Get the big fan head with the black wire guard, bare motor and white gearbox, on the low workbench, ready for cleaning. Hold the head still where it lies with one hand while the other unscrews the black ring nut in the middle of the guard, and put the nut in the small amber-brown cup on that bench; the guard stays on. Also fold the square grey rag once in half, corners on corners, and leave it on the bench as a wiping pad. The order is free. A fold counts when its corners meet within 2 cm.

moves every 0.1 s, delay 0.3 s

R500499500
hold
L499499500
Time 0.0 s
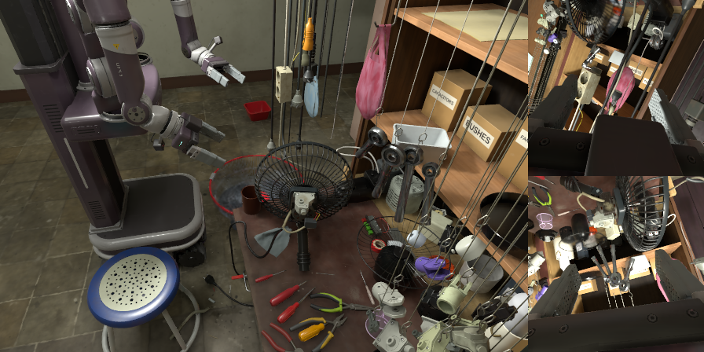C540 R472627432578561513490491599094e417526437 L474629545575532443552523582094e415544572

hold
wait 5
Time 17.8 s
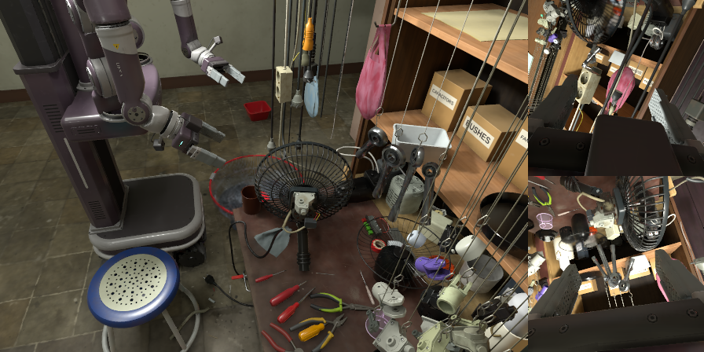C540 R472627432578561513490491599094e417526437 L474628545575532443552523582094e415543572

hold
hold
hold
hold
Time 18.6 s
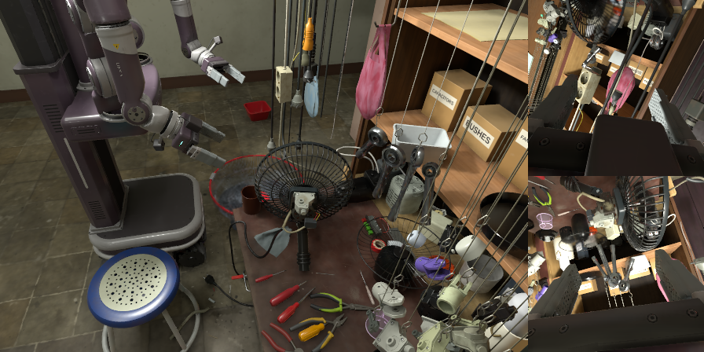C540 R472627432578561513490491599094e417526437 L474628545575532443552523582094e415543572

hold
hold
hold
hold
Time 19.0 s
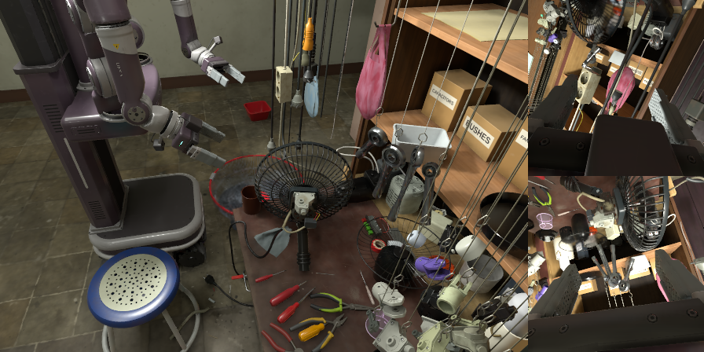C540 R472627432578561513490491599094e417526437 L474628545575532443552523582094e415543572

hold
R499499501497498499460 L501498500499500500460
R499499501485488497460 L505492500496500502460
R499500500471477495460 L509485499493500504467
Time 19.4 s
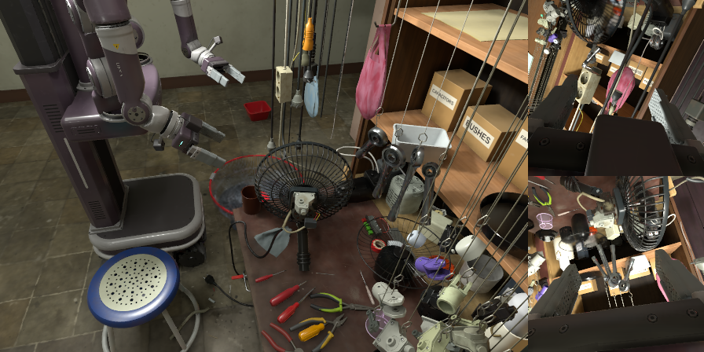C540 R472627432578561513490491599094e417526437 L474628545575532443552523582094e415543572

R500500500464472494474e497501505 L511482499491500505500
R500499500462471494500e498500504 L511481499490500505500
R500499500462471493500e499499502 L511480499490499505500
R499499500463471493500e501500499 L510480498491500506500e499494499
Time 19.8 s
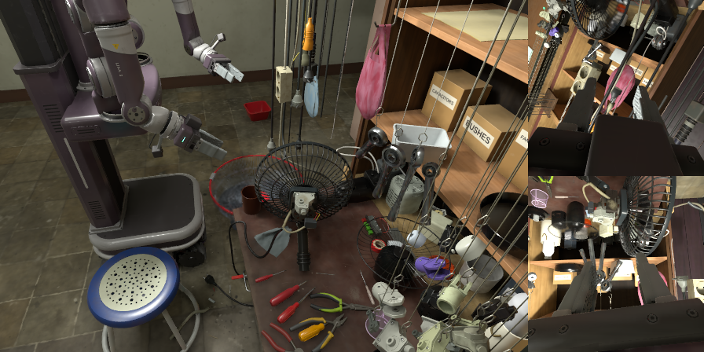C540 R472628432578561514464526590032e416526439 L477624545574531440551533579050e415540572

R499499500463471494500e499499500 L510480498491500506500e497491498
R499499500462471494500 L510480498491500506500e498489498
R500499501462471493500 L509479499491500507500
R500499501463471493500 L508479499492500507500
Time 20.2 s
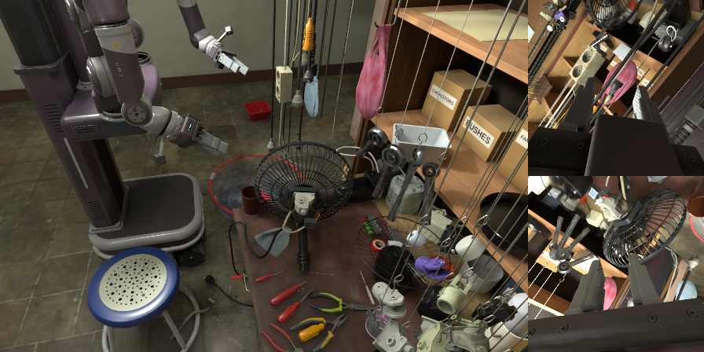C540 R472627432578561514440568541032e416526439 L482615544571528436547548574050e415536571

R499499500463471494500 L508478498492499507500
R500500499464473495500 L508478498492499507500
R507502494473484501500 L508478498492500507500
R514504490482495508500 L508478499492500507500
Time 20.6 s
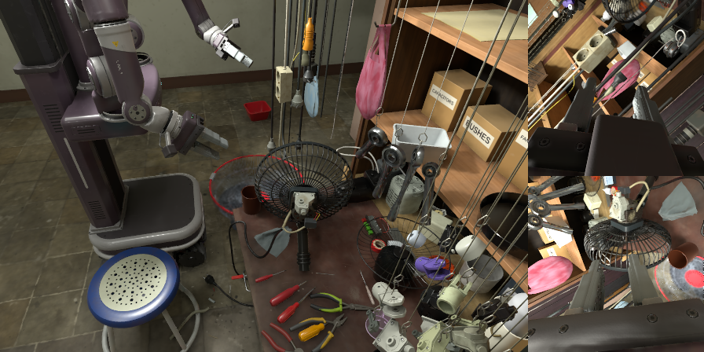C540 R472627432578561514444578473032e413528443 L486607543569528433541561568050e413532570

R518503487486502511500 L507477499493499508500
R519500487487504511500 L506477498493499508500
R518497488487504511500 L505476498493498508500
R518494490487504511500 L505476499493498508500
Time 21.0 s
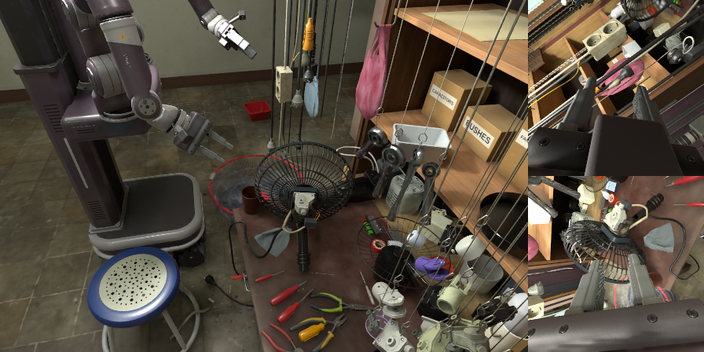C540 R478629428571570504444560442032e414527449 L489597543566528430533573560050e411527569

R518490491488505511500 L505476499493498508500
R517486494489505512500 L505476498494498508500
R514483497490504513500 L504475498494498508500
R512480498490503514500e511488506 L503474499494498508500
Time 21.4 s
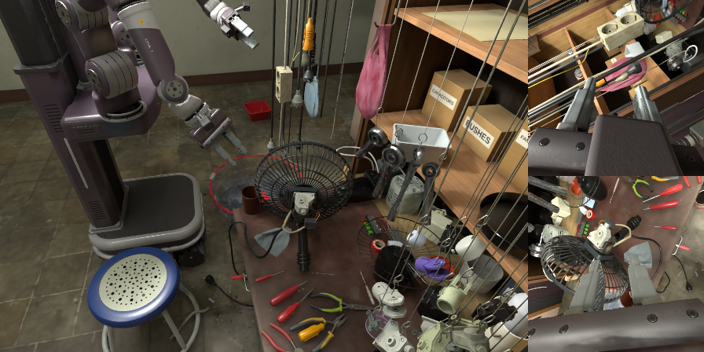C540 R486627423559579486433539437032e416526454 L492588542565529429522582553050e408523567

R508475500491502515500 L503475499494497508500
R503471504494501516500 L502475499494497509500
R500465503495502516500 L502474499494497509500
R497464502496502516500 L502476499494496508500
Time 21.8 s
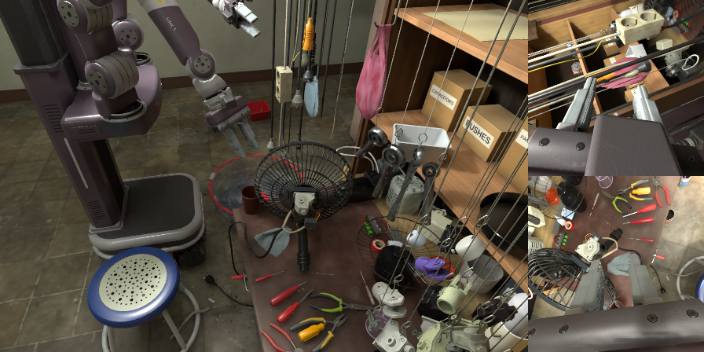C540 R491619422541587471424515436032e421520456 L494577541564531429509588547050e404519565

R497475501497501510500 L500484499
hold
hold
R499500499500500500500
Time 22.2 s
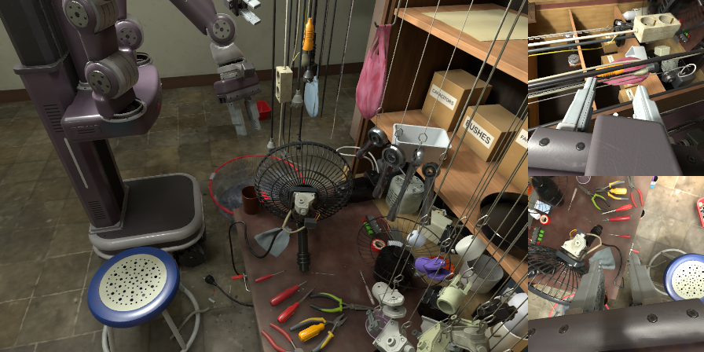C540 R491606424522591466422495437032e422516459 L494568541564532430497592540050e400516564

hold
hold
hold
hold
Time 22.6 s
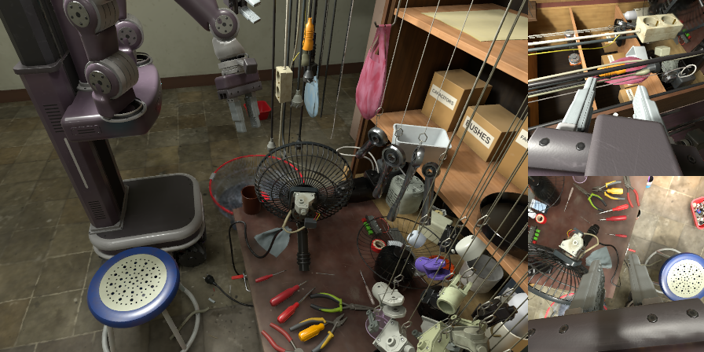C540 R491606424522591465422495437032e422516459 L494568541564532430498592540050e400516563

hold
R498498500 L499499501
hold
hold
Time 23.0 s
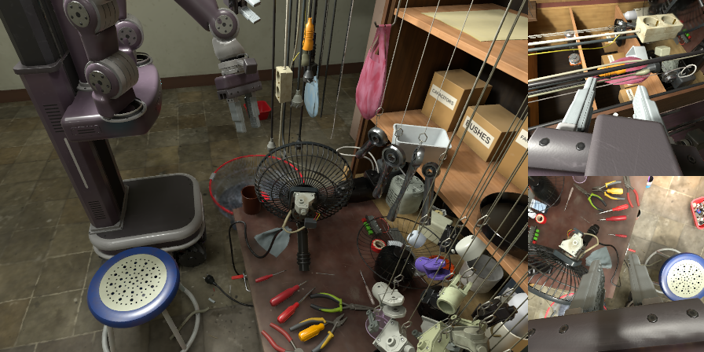C540 R491606424522591465422495437032e422516459 L494568541564532430498592540050e400516564

hold
hold
hold
hold
